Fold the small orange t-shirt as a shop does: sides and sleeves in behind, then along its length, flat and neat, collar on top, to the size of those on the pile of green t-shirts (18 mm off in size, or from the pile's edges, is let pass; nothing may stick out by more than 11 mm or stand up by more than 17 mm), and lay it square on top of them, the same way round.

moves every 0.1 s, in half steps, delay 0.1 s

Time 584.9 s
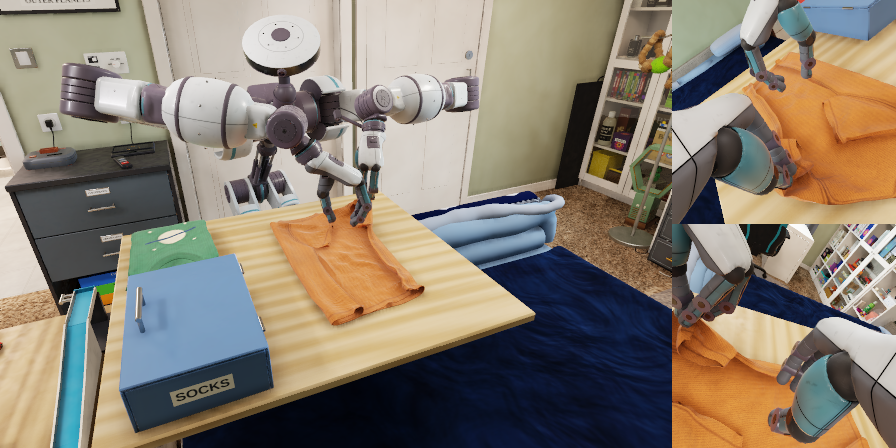C527 R497612473499600500600501492034t521531653i530585654m506585655e359540484 L511615516489599504488495599000t519448654i529439654m506436655e600568617

R531498431498498496500
R533502435498496496500
R535502438498496496500
R537506440498496498500
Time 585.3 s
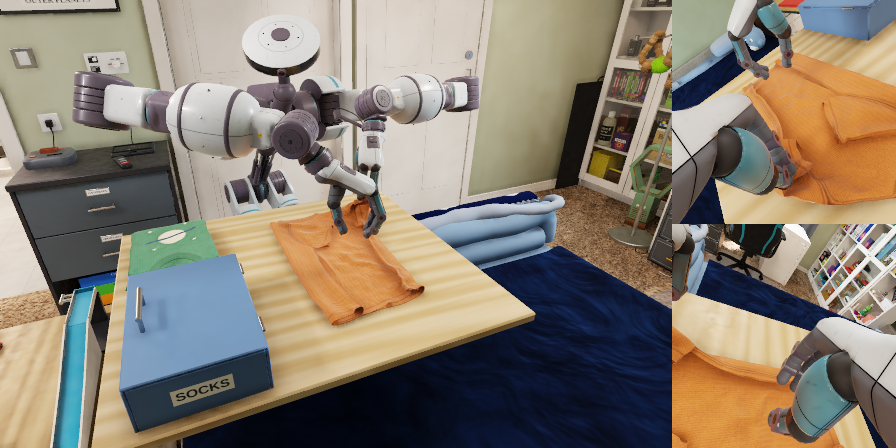C527 R504611458501600500600499495034t521531653i530585654m506585655e367543481 L511615516489599504488495599000t519448654i529439654m506436655e600568617

R539508442498494498500
R543510442500494496500
R543512444500496496500
R542514446498496498500
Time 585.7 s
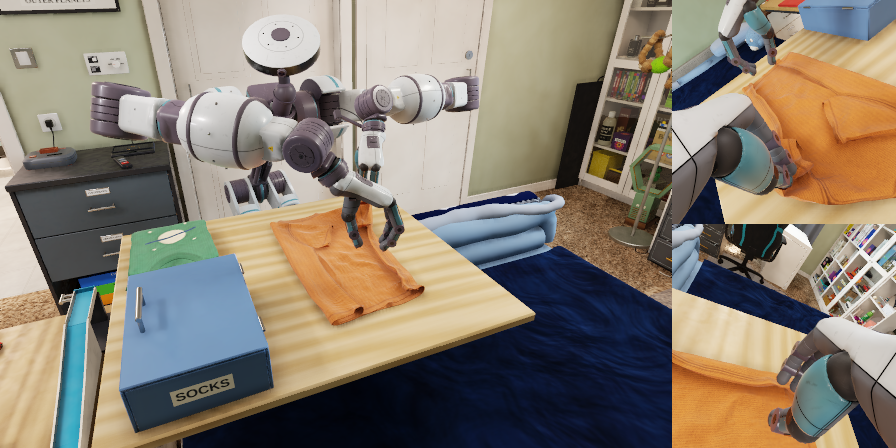C527 R512613445503600501600497499034t521531653i530585654m506585655e377548477 L511615516489599504488495599000t519448654i529439654m506436655e600568617

R542516452498496498500
R538516460498496498500
R530514465498496498500
R521508475
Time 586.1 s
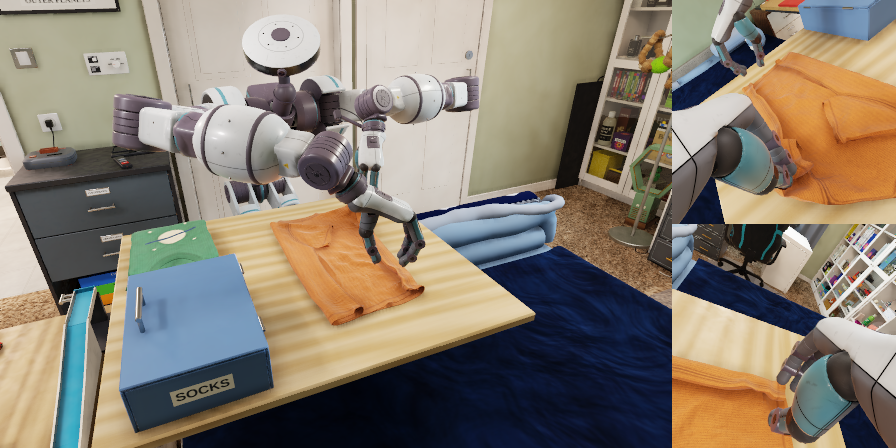C527 R521616435504600501600496502034t521531653i530585654m506585655e389554474 L511615516489599504488495599000t519448654i529439654m506436655e600568617

R515506485
hold
R502502498
hold
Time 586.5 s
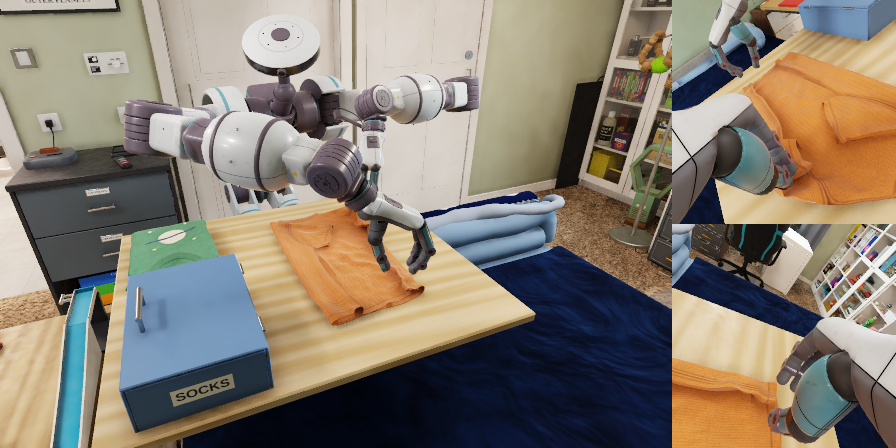C527 R525618431505600500600495503034t521531653i530585654m506585655e393556473 L511615516489599504488495599000t519448654i529439654m506436655e600568617

hold
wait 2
R502502502500502500500
R506504502500506502500
R510510504500510504500
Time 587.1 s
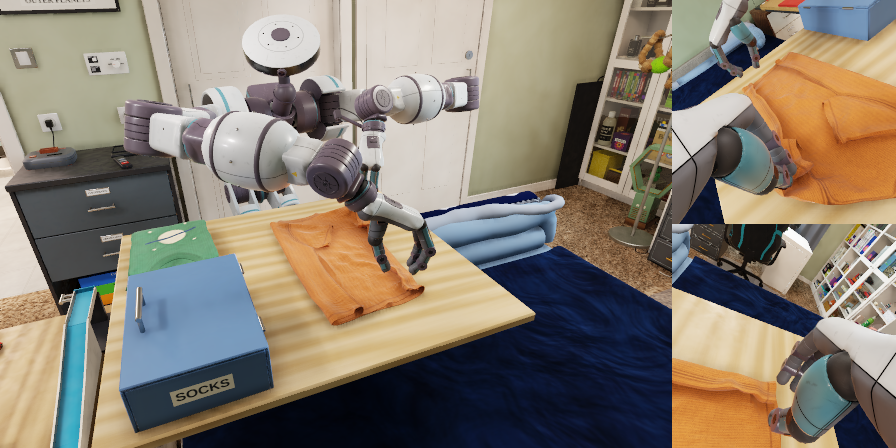C527 R525618431505600500600495502034t521531653i530585654m506585655e393556473 L511615516489599504488495599000t519448654i529439654m506436655e600568617

R514514505500512506500
R514518507502512508500
R512520505500512508500e518498501
R506524502500512506500e508508498
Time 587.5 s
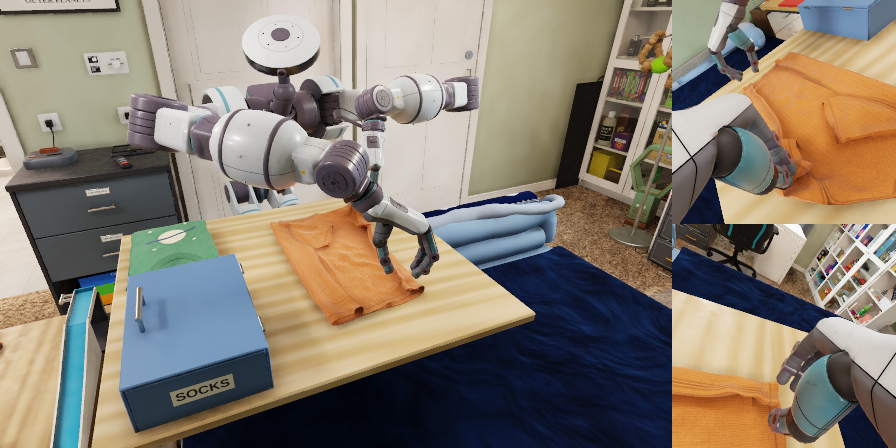C527 R527621432501600500600499494034t521531653i530585654m506585655e397553474 L511615516489599504488495599000t519448654i529439654m506436655e600568617

R502528500500510504500e504516496
R502528500500506502500
R502532502500504500500
R502526500
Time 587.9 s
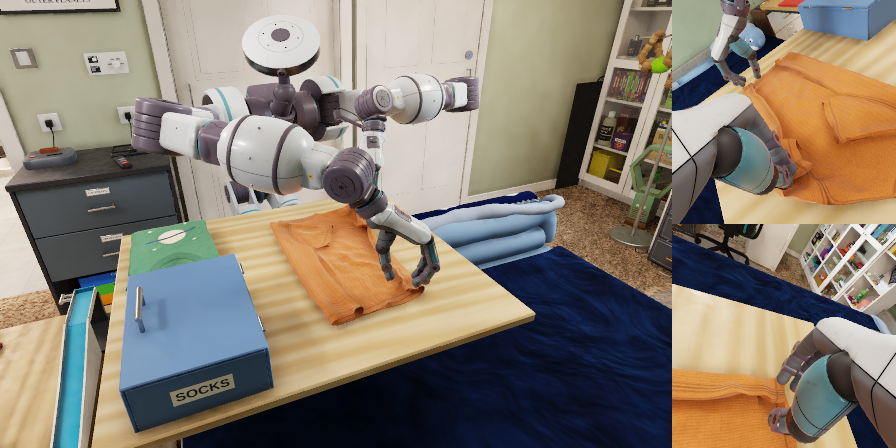C527 R528626432497600501599503487034t521531653i530585654m506585655e398556473 L511615516489599504488495599000t519448654i529439654m506436655e600569617

R500520500
R500510500
hold
hold
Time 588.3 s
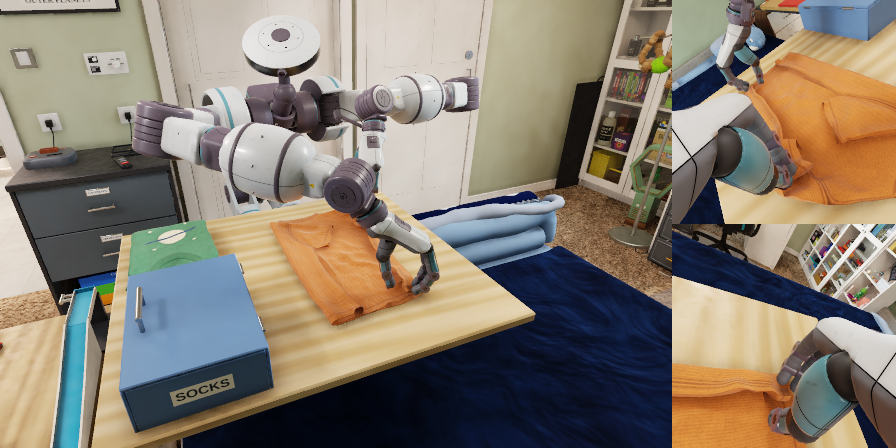C527 R528631432497600500599503486034t521531653i530585654m506585655e399557473 L511615516489599504488495599000t519448654i529439654m506436655e600569617

Rt500503500i500499500m500498500
R502500500t500506500i500496500m500495500e500508498
R504500498t500506500m500495500e500512498
R504500498t500505500i500496500m500494500e500512498
R504502498t500504500i500496500m500494500e504514496
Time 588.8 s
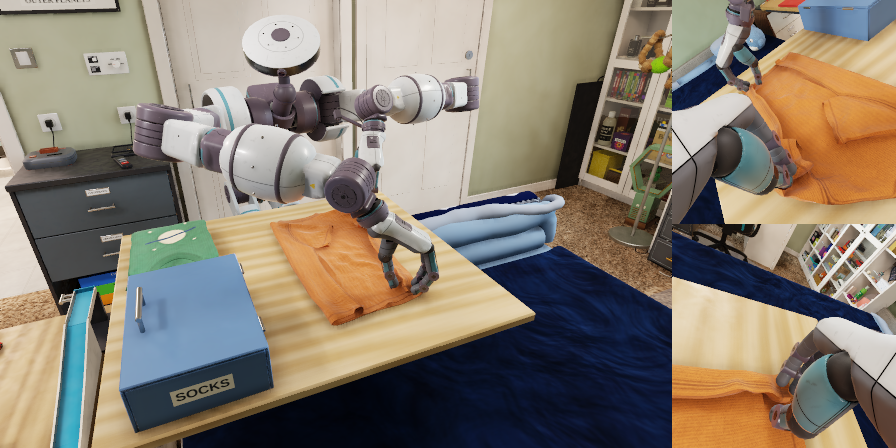C527 R528630432498600500599502486024t521537653i530581654m506580655e399558473 L511615516489599504488495599000t519448654i529439654m506436655e600568617

R504500500t500504500i500496500m500494500e500510498
R504500500t500504500i500496500m500494500e500510498
R504502500t500504500i500496500m500494500e504512498
Rt500504500i500496500m500494500e502512498
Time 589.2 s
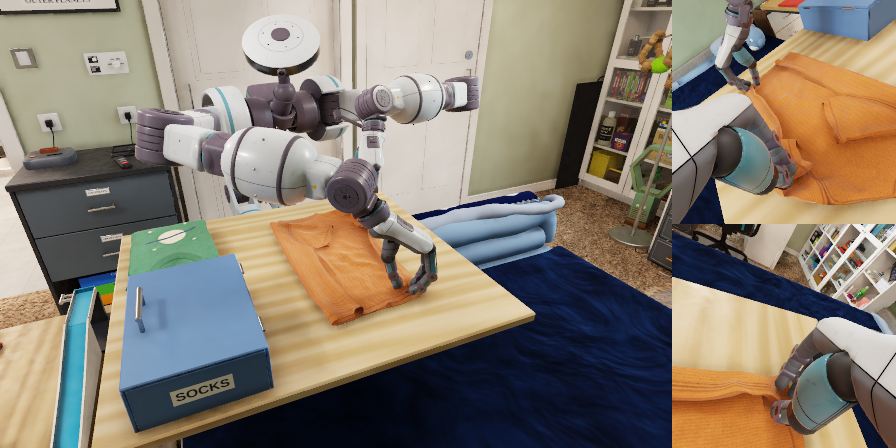C527 R529631432497600500599503486013t521541653i530576654m506573655e399561472 L511615516489599504488495599000t519448654i529439654m506436655e600568617

R506500498t500504500i500496500m500494500
Rt500504500i500496500m500494499e502512498
R504500500t500505500i500496500m500494499e504518496
R504500500t500505500i500495500m500494500e498518498
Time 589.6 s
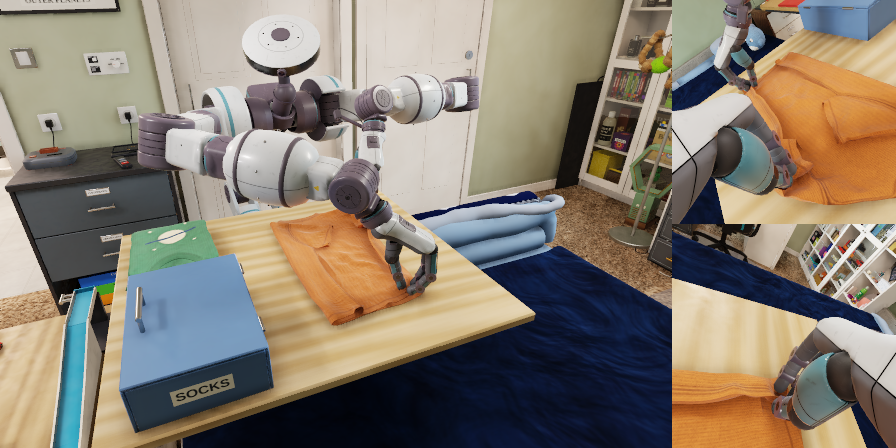C527 R530631432497600500599503487002t522546653i530572655m506565654e400563472 L511615516489599504488495599000t519448654i529439654m506436655e600568617

R504500500500502500500t500505500i500495500e502510498
Rt500505500i500495500
Rt500506500i500494500
Ri500493499
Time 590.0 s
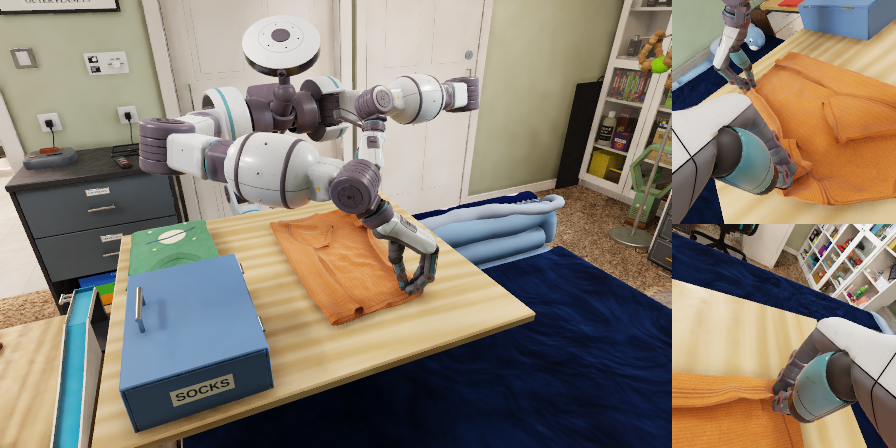C527 R531631432497600500599503486000t522550654i530568655m506561655e400566472 L511615516489599504488495599000t519448654i529439654m506436655e600569617

Rt500507498i500494498m500498499
Rt502519493i499487495m501494497
Rt503528488i499482492m501491495
Rt504530487i499480491m501491495
hold
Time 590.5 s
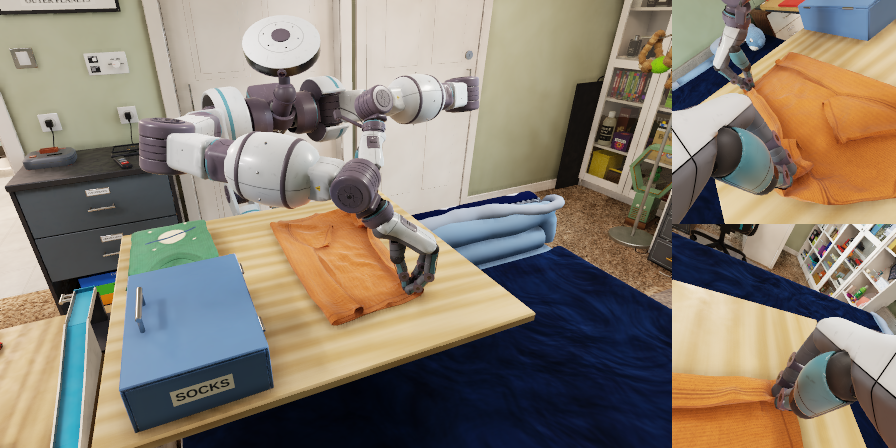C527 R531631432497600500599503486000t520554653i530564655m506560654e400565472 L511615516489599504488495599000t519448654i529439654m506436655e600569617

hold
hold
R498498498
R496494498
R494488498
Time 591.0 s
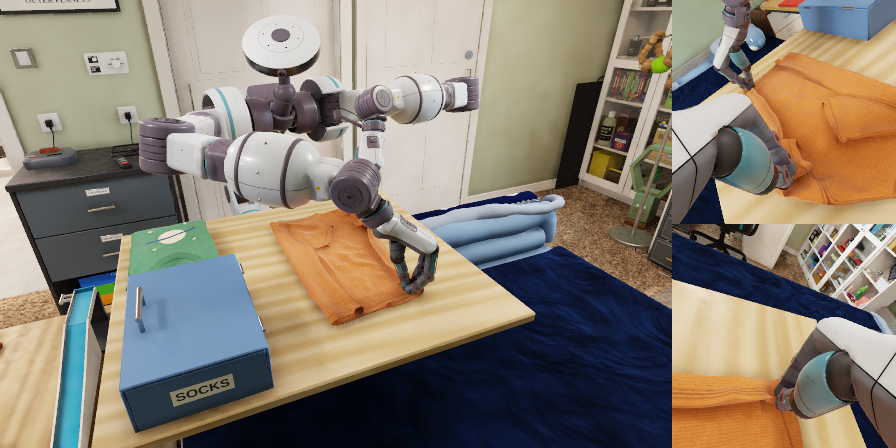C527 R531631432497600500599503486000t519554653i526565655m506560654e400565472 L511615516489599504488495599000t519448654i529439654m506436655e600569617

R492486498500498502500
R490486498
R492488498
R494490496
